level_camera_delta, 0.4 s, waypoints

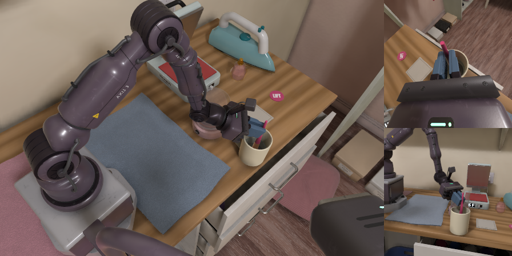R 204 652 468, 92 40 -4, -5 1 -100, 9. Camera 792, 3 81 58, 100 -3 0

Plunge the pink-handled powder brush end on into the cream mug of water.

R500505500500500500495
